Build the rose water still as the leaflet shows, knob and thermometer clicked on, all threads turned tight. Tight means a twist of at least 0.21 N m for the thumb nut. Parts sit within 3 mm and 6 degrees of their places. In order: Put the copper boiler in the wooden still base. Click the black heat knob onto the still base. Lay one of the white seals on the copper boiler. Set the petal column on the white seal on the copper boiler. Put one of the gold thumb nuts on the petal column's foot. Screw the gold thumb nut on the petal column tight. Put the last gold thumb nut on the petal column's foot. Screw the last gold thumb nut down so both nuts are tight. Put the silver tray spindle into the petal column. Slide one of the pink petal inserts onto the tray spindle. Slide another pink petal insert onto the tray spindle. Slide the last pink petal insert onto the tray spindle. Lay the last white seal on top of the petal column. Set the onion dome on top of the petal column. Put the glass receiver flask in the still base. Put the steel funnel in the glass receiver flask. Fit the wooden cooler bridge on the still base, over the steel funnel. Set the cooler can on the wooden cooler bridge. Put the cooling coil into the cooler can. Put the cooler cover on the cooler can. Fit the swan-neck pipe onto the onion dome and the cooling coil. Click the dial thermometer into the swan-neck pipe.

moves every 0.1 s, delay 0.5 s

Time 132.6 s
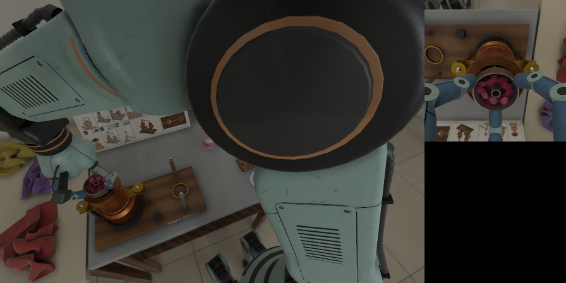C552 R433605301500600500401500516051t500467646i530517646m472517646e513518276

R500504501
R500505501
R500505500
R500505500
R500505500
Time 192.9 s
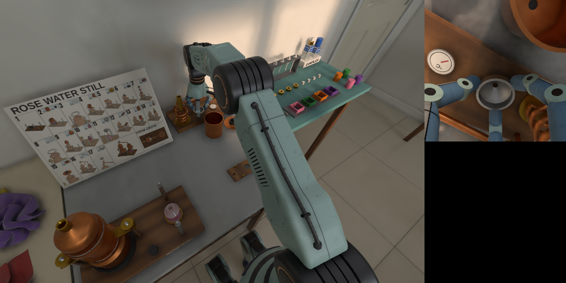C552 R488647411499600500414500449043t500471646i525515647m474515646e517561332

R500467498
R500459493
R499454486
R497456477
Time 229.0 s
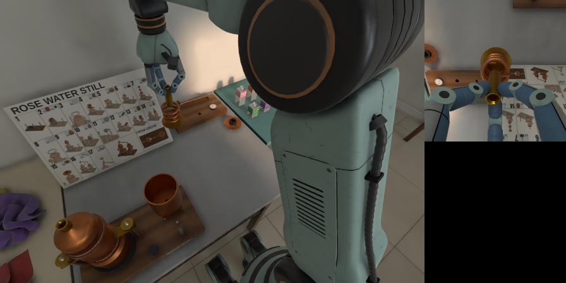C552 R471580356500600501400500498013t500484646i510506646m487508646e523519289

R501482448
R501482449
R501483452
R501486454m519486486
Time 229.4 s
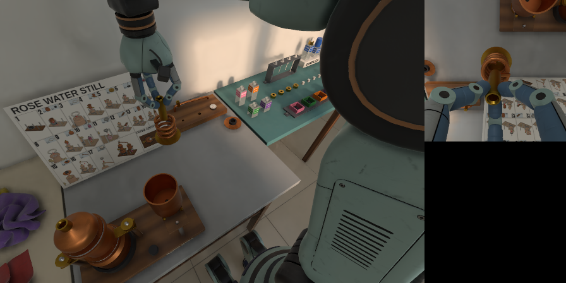C552 R471572332500600501400500498013t500484646i510506646m487508646e535511272

R501497461
R500508472
R499512484
R499511494
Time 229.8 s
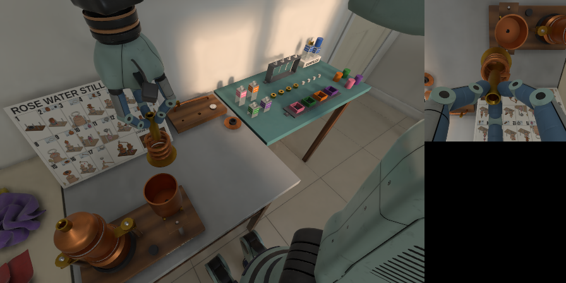C552 R471565312500600501400500498013t500484646i511506646m487508646e544509266

R500507499499500501500
hold
hold
Rt500520489i481484485m519485487
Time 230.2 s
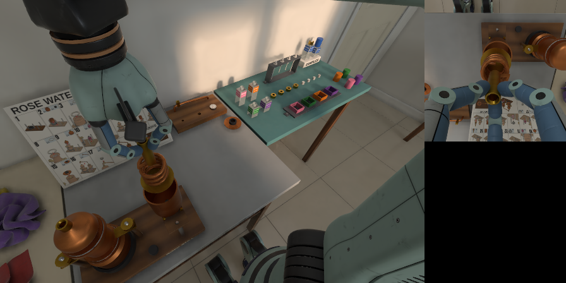C552 R472566297501600501400501498013t500484646i511505646m487507646e552509264

R499500500
R498503500500500498500
R498506499501500497500
R497507499501500497500
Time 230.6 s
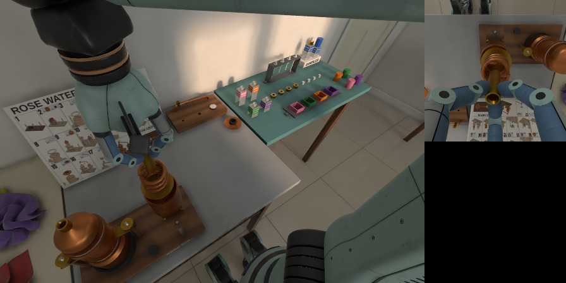C552 R472568297500600500400500498013t500484646i511505646m487507645e553509263

R498506499501500498500
R499503500
hold
R500500500
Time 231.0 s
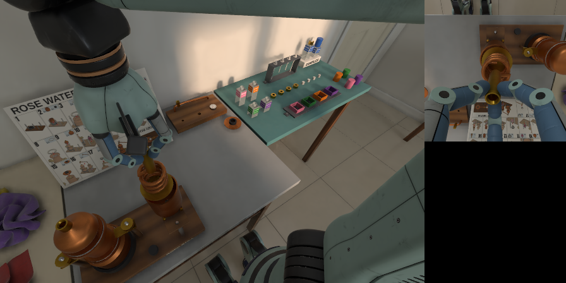C552 R471569297502600500400502498013t500484646i511505646m487507646e552509264

hold
hold
R500500500501500499500
R500501499502500499500i482484486m518486488
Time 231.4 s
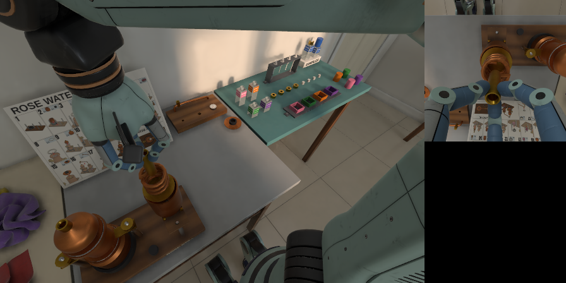C552 R471571296504600502400504498013t500484646i511505646m487507646e550509265

R500502499
R500504500
R500505500
R500505500
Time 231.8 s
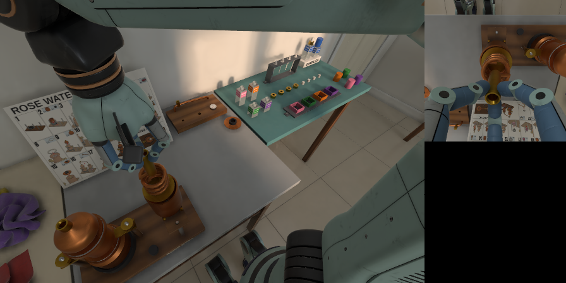C552 R471572296504600502400504498013t500484646i511505646m487507646e550509265

R500504500
R500504500
hold
R500501500
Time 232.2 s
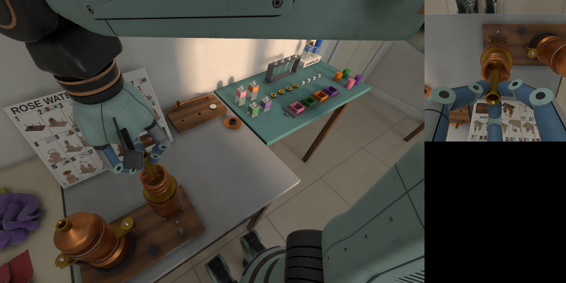C552 R471573296505600503400505498013t500484646i511505646m487507646e550509265

hold
hold
R500508500
R500517500
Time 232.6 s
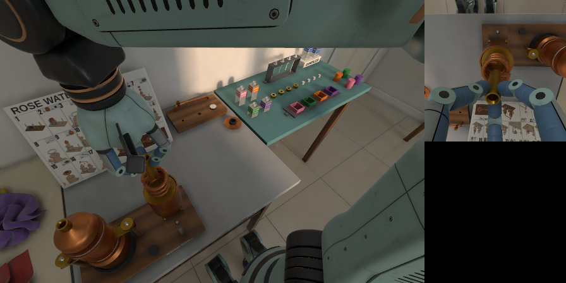C552 R471575296505600503400505498013t500484646i511505646m487507646e550509265

R500522500
R500525500
R500526500t500521488m517485488
R500523500
R500517500
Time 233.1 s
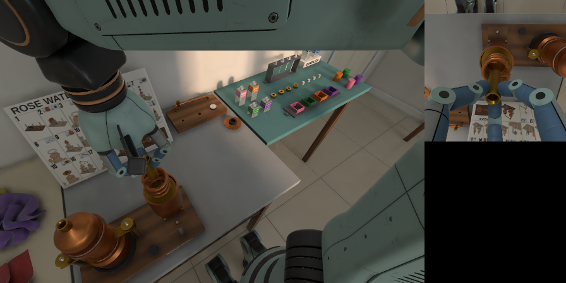C552 R471577296505600503400505498013t500484646i511505646m487507646e550509265

R500512500
R500509500
R500506500
R500503500
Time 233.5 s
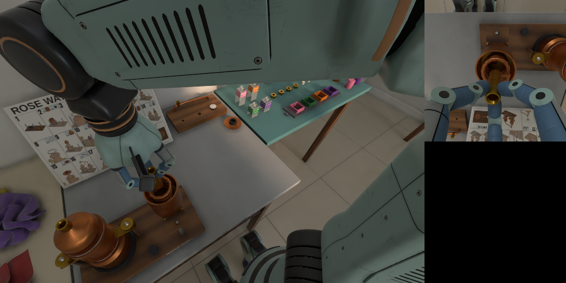C552 R471587296505600503400505498013t500484646i511505646m487507646e549509265

hold
hold
R500501500500501500500t500511495i491491494m509493495
R500500500500502500500t500501500i499500500m501500500
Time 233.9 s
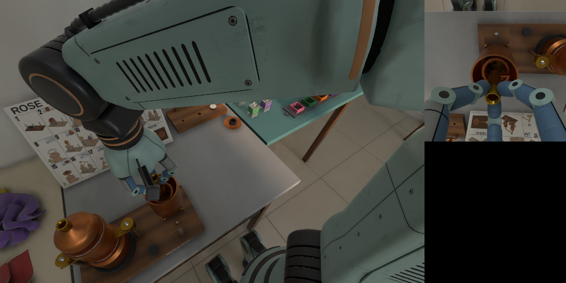C552 R471594296505600503400505498013t500484646i511505646m486507646e547509265

Rt500498500i502501500m498501500
R500499500t500496500i504502500m497502500
R500492500500499500500t500490499i511506500m491505500
R501483501500498500500t500480499i520512500m483510500
R503477504t500485499i516510500m486509500
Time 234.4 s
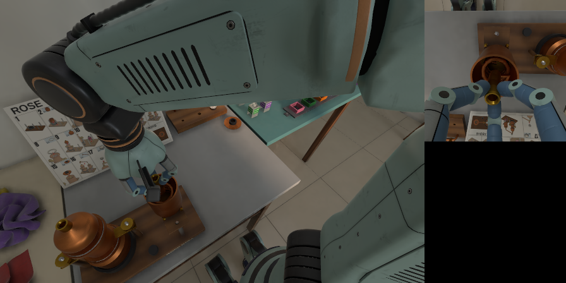C552 R471594296505600503400505499013t500484647i511505646m486507646e547509266

R506477511t500492500i510506500m491506500
R512489523m497502500
R518503535
R522511542
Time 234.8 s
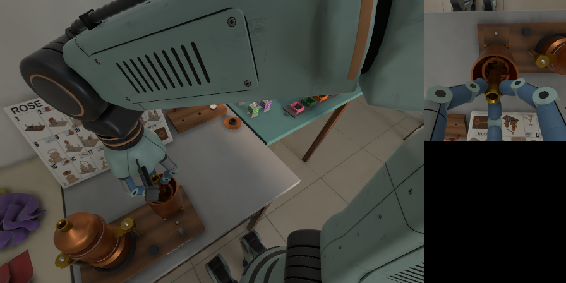C552 R471593296505600503400505499023t500478647i515508646m483509646e548509265

R523514545
R524515547
R525515547501500500500
R525515547501500501500
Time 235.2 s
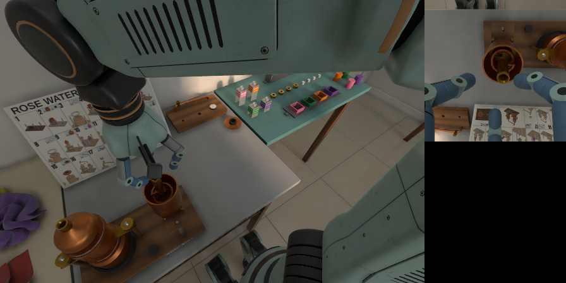C552 R473585301505600503400505498055t500464646i530517646m469518646e549509264

R524515547
R524515547500500500500
R525516548
R525516548
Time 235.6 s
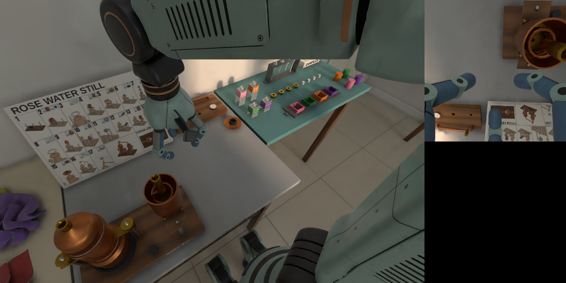C552 R484590320504600502400504498055t500464646i530517646m469517646e545509263

R525516548501500500500
R524515547
R524516547
R524516547500500500500
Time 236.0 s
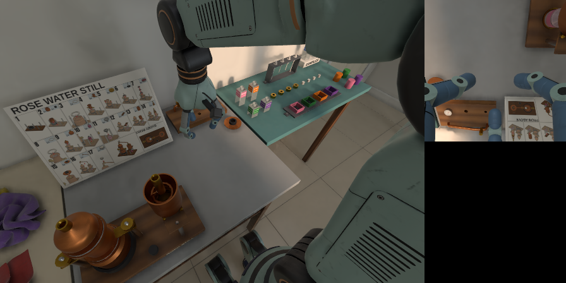C552 R494596340503600502400503498055t500464646i530517646m469517646e539510269

R525516547500500501500
R524519546
R523523545
R520529541
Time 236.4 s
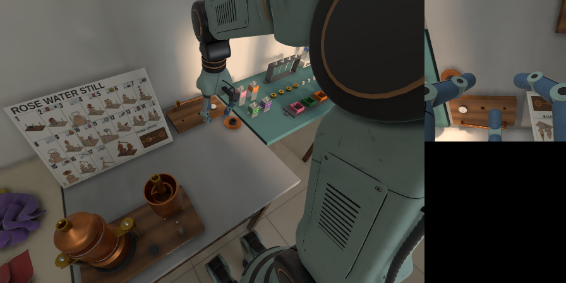C552 R507604363502600501400502498055t500464646i530517646m469517646e533515286

R518536536
R515543529500500501500
R511548523
R507549515
